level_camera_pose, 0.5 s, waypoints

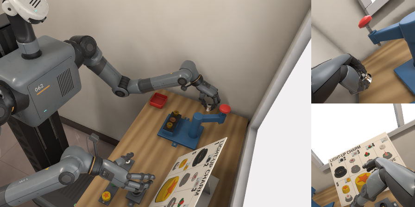R -5 748 430, 73 45 52, 60 -4 -80, 96, tips 17 -13 122, 29 106 124, 6 107 125, -18 107 121. L 322 856 850, 20 98 -6, -92 21 34, 20, tips 17 -30 123, 25 -67 124, 6 -65 124, -13 -42 57. Base. Camera 932, 5 71 70, 100 -6 0
R499687358573545552560496420096t500500500i500500500m500500500r500500500 L580714463520598494408521534020t500500500i500500500m500500500r500500500 B500500500

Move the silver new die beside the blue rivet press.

R499687358573545552559496420096 L554717470517598495407518533005t502484495i499508498m500507498
